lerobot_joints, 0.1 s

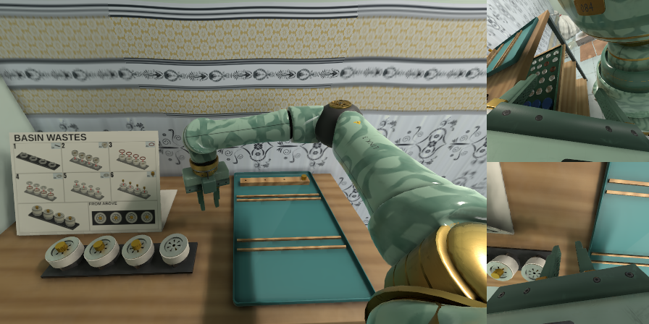R joints 108 49 -103 97 123 -98 100, 533 -269 99, 0 0 -100, -39 -92 0, 29. L joints 6 20 -21 118 -137 112 -156, 272 37 -18, -35 -82 -45, -53 57 -63, 110. Torso joints 250. Base. Head -43 33. Camera 169 -61 505, 61 -57 -54, -68 -73 0
{"right_j1.pos": 108.5, "right_j2.pos": 49.1, "right_j3.pos": -103.2, "right_j4.pos": 97.2, "right_j5.pos": 123.0, "right_j6.pos": -97.5, "right_j7.pos": 100.3, "right_grip.pos": 26, "left_j1.pos": 5.9, "left_j2.pos": 19.8, "left_j3.pos": -21.4, "left_j4.pos": 118.3, "left_j5.pos": -137.2, "left_j6.pos": 111.9, "left_j7.pos": -155.8, "left_grip.pos": 100, "t1.pos": 250.2, "forward.pos": 0.0, "left.pos": 0.0, "turn_left.pos": 0.0, "pan.pos": -42.9, "tilt.pos": 33.0}

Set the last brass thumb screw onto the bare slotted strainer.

{"right_j1.pos": 108.2, "right_j2.pos": 56.5, "right_j3.pos": -102.7, "right_j4.pos": 97.8, "right_j5.pos": 122.8, "right_j6.pos": -99.0, "right_j7.pos": 93.8, "right_grip.pos": 26, "left_j1.pos": 5.9, "left_j2.pos": 19.8, "left_j3.pos": -21.4, "left_j4.pos": 118.3, "left_j5.pos": -137.2, "left_j6.pos": 111.9, "left_j7.pos": -155.8, "left_grip.pos": 100, "t1.pos": 250.2, "forward.pos": 0.0, "left.pos": 0.0, "turn_left.pos": 0.0, "pan.pos": -42.9, "tilt.pos": 33.0}
